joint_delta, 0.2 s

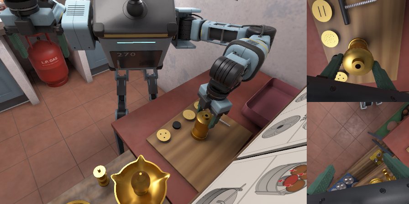R joints 18 136 43 105 138 -95 41, 410 -284 323, 0 0 -100, 0 100 0, 110. L joints 139 44 -97 97 102 -92 -22, 543 234 125, 1 -2 -100, 96 28 0, 66. Torso joints 310. Base. Camera 911 -22 628, -67 11 -74, 11 99 5

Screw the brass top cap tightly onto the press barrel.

R501502501498501499500500 L489504512506487494209490 T499 B500500500
